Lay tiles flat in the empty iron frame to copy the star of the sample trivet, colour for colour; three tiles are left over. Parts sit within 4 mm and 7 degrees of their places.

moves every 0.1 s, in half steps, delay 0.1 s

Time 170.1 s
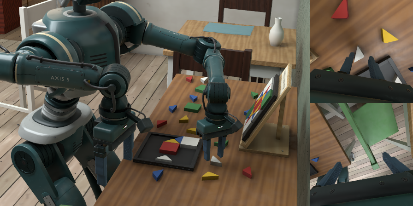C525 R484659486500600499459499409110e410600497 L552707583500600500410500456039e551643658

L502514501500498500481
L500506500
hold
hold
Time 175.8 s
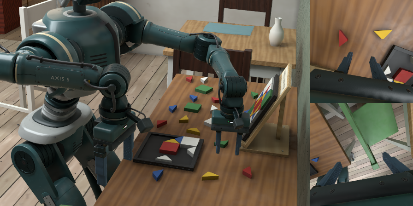C525 R485659486500600499459499409110e410600497 L564699576499600501401499513047e550638651

L551522465499494497500
L528526482
L511520493
hold
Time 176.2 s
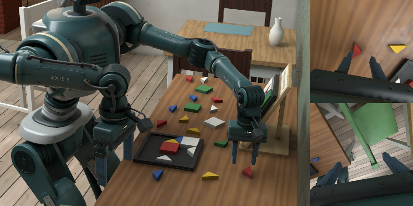C525 R484659486500600499459499409110e410600497 L574703570499600501400499509047e546639639

hold
hold
hold
L506506500498498499492
L511512498
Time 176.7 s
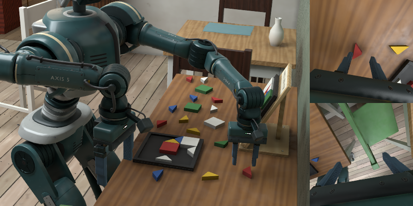C525 R484659486500600499459499409110e410600497 L574704570500600500400500509047e545640639

L514520497
L510524495
L507522498
L502514501500500500480
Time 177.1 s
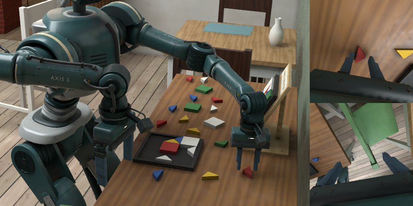C525 R484659486500600499459499409110e410600497 L576708569500600500400500509039e544642636

L500506500
hold
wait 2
L500498500
L500492500
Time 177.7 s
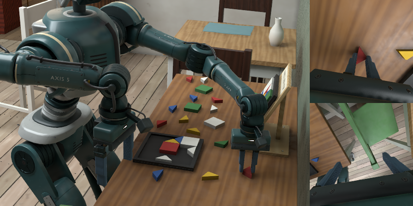C525 R484659486500600499459499409110e410600497 L576709569500600500400500509024e543643636

L500478500
L494464504500496500500
L472456520500474500500
L448456537500450500500
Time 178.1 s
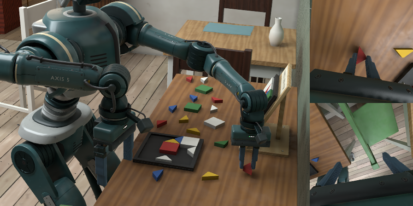C525 R484659486500600499459499409110e410600497 L576705569500600500400500508024e545640637

L429470551500434500500
L418488557499426502500
L415498559499422504500
L415502559501420504500
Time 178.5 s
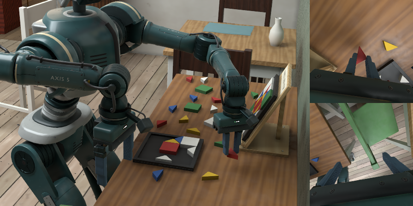C525 R484659486500600499459499409110e410600497 L562698579501600499407501464024e551639654

L414502561501420503500
L415504559501420503500
L421506554501426503500
L432510548499436502500
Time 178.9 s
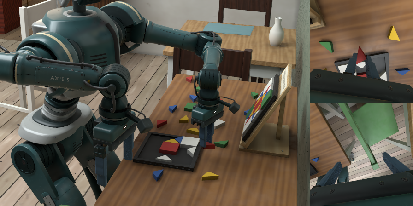C525 R484659486500600499459499409110e410600497 L544698592501600499442500418024e552641667

L452516534499454502500
L472520520501474503500
L487514508502488501500
hold
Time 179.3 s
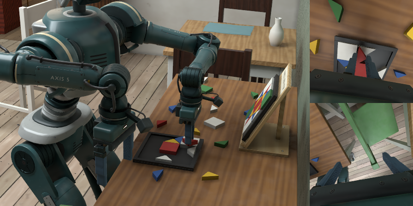C525 R484659486500600499459499409110e410600497 L534701599500600499474499404024e552645673

hold
hold
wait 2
L499504502501502503500
L499506502
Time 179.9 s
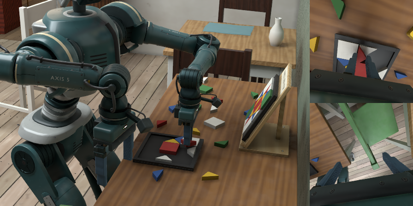C525 R484659486500600499459499409110e410600497 L533702600500600500475500403024e552645673

L499508502
L500506500
L500506500
L500506500
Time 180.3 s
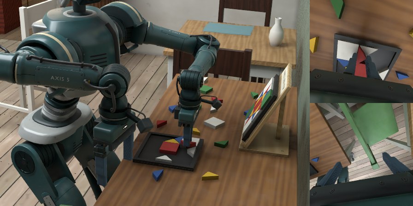C525 R484659486500600499459499409110e410600497 L533703600499600500474500403024e552646673

L500508500
L502508501
L502510501
L500508500
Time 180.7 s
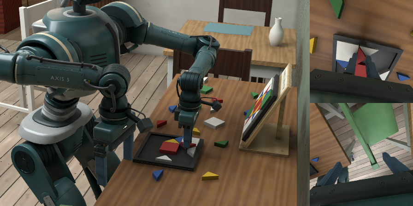C525 R484659486500600499459499409110e410600497 L533705600499600500474500403024e551647673

hold
hold
L500500500
hold
L500500500500500500510
L500500500500500500507
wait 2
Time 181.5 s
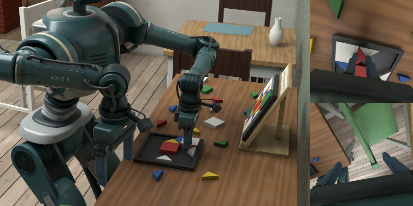C525 R484659486500600499459499409110e410600497 L533706600499600500474500403024e551647673

hold
hold
L502490501
L501474503
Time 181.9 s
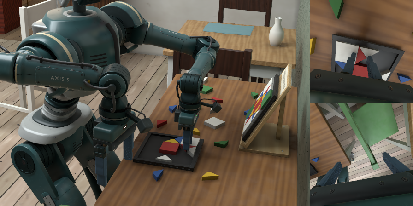C525 R484659486500600499459499409110e410600497 L533706600499600500474500403031e551647673

L506466525500506500500
L516468563500512500500
L524478594500516500500
L527490608500520500500
